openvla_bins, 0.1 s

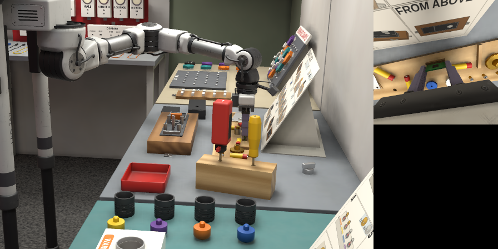R 183 16 1722, -2 96 29, -9 29 -95, 45. Base. Camera 1405, 2 -96 -28

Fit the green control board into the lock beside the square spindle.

128 125 127 128 128 128 80 128 128 128
